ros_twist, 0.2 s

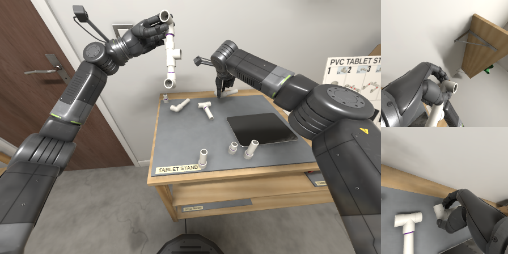R 731 -146 83, 0 -5 -100, 93 -37 2, 35, tips 15 22 124, 23 72 125, 7 73 125, -10 42 56, -22 41 51. L 631 67 360, -29 -93 23, -95 24 -21, 26, tips 15 -26 124, 24 -68 125, 6 -67 125, -10 -43 56, -22 -42 50. Base. Head 0 35. Camera 171 0 409, 71 0 -71, 0 -100 0

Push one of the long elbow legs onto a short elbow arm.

right_twist: {linear: {x: -0.024, y: 0.035, z: 0.054}, angular: {x: -0.60, y: 0.01, z: 0.10}}
right_gripper: {position: 0.020}
right_thumb: {thumb_x: 0.000, thumb_y: 0.000, thumb_z: 0.000}
right_index: {index_x: 0.000, index_y: 0.000, index_z: 0.000}
right_middle: {middle_x: 0.000, middle_y: 0.000, middle_z: 0.000}
right_ring: {ring_x: 0.000, ring_y: 0.000, ring_z: 0.000}
right_little: {little_x: 0.000, little_y: 0.000, little_z: 0.000}
left_twist: {linear: {x: 0.019, y: 0.038, z: -0.002}, angular: {x: 0.40, y: -0.17, z: 0.44}}
left_gripper: {position: 0.011}
left_thumb: {thumb_x: 0.000, thumb_y: 0.000, thumb_z: 0.000}
left_index: {index_x: 0.000, index_y: 0.000, index_z: 0.000}
left_middle: {middle_x: 0.000, middle_y: 0.000, middle_z: 0.000}
left_ring: {ring_x: 0.000, ring_y: 0.000, ring_z: 0.000}
left_little: {little_x: 0.000, little_y: 0.000, little_z: 0.000}
cmd_vel: {linear: {x: 0.000, y: 0.000}, angular: {z: 0.00}}
head: {pan: 0.00, tilt: 0.00}
